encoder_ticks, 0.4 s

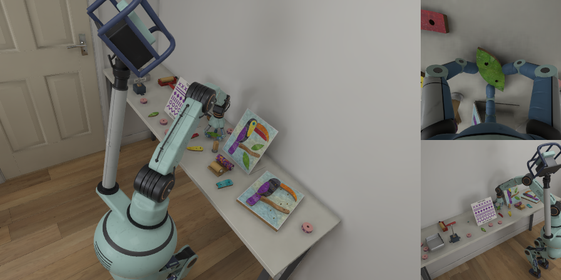R joints -18 33 81 -4 54 49, 535 176 11, 2 1 -100, 88 -48 2, 44, tips 0 -32 134, 26 15 133, -25 13 132. Torso joints 157. Base. Camera -470 -531 981, 63 46 -63, 67 -72 15
1845,2425,2966,1999,2666,2600,44,0,-32,134,26,15,133,-25,13,132,157,0,0,2048

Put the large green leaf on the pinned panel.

1862,2192,3277,1954,2312,2673,28,0,-28,133,20,12,131,-20,12,131,157,0,0,2048
